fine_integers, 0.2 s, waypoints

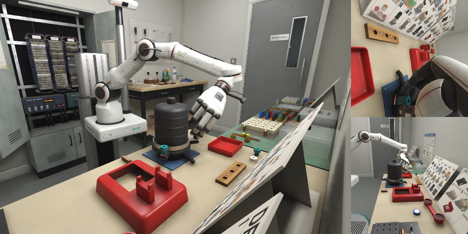R 636 153 92, -45 -37 -82, 64 -77 -1, 19, tips 21 46 177, 34 87 178, 9 86 178, -14 57 92, -30 56 83. Base. Camera 1123 -361 361, -74 61 -29, 63 77 1
63603,15282,9153,26445,9640,-8455,1898,2092,4624,17677,3369,8708,17796,914,8595,17807,-1383,5737,9186,-3016,5554,8261,0,0,0

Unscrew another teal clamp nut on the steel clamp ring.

63479,15334,9260,24362,12833,-7821,332,2193,5824,17277,3292,8125,17618,828,8033,17496,-1383,5737,8786,-2916,5654,7861,6,4,0
